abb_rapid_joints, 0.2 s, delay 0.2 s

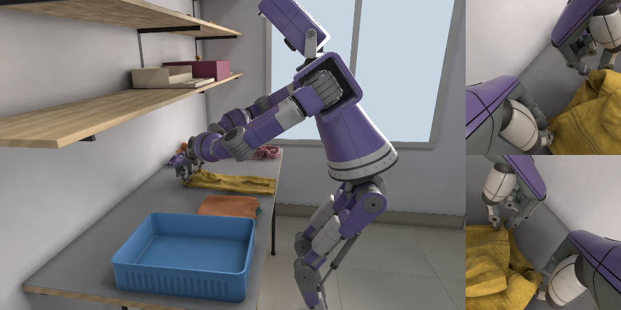R joints 82 36 -83 73 53 -35 25, 610 -149 24, 2 1 -100, 91 41 2, 0, tips 16 39 123, 17 54 124, 7 45 63, -10 42 56. L joints 78 9 -72 58 36 -45 30, 623 -30 25, 2 -1 -100, -91 42 -2, 0, tips 15 -38 123, 17 -53 124, 7 -45 63, -10 -43 56. Torso joints 451. Base. Camera 130 1168 569, 21 -93 -32, -98 -21 -3
T_ROB_R: MoveAbsJ [82.2,36.4,-83.5,73.2,52.7,-34.7,25.2], vmax, fine, tool0;
T_ROB_R: g_MoveTo 0.0;
T_ROB_R: Set_thumb [15.8,39.3,122.7];
T_ROB_R: Set_index [16.5,54.0,123.7];
T_ROB_R: Set_middle [6.6,44.6,63.0];
T_ROB_R: Set_ring [-9.9,42.3,56.3];
T_ROB_L: MoveAbsJ [78.1,9.5,-72.1,58.1,36.3,-45.2,30.1], vmax, fine, tool0;
T_ROB_L: g_MoveTo 0.0;
T_ROB_L: Set_thumb [15.4,-38.0,123.2];
T_ROB_L: Set_index [16.6,-52.8,123.7];
T_ROB_L: Set_middle [6.6,-44.9,62.7];
T_ROB_L: Set_ring [-10.2,-42.9,55.7];
Set_torso [451.4];
Set_base [0.0,0.0,0.0];

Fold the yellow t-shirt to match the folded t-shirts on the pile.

T_ROB_R: MoveAbsJ [79.7,43.3,-80.1,86.6,43.0,-36.3,34.5], vmax, fine, tool0;
T_ROB_R: Set_thumb [17.0,52.8,117.6];
T_ROB_R: Set_index [18.9,41.7,118.5];
T_ROB_R: Set_middle [6.6,44.7,63.0];
T_ROB_R: Set_ring [-9.9,42.7,55.9];
T_ROB_L: MoveAbsJ [76.0,16.7,-72.4,75.4,28.1,-49.6,40.2], vmax, fine, tool0;
T_ROB_L: Set_thumb [17.3,-53.3,117.4];
T_ROB_L: Set_index [19.6,-39.5,117.8];
T_ROB_L: Set_middle [6.5,-44.2,63.3];
T_ROB_L: Set_ring [-10.2,-42.7,55.9];
Set_torso [452.3];
Set_base [-0.1,0.2,0.0];
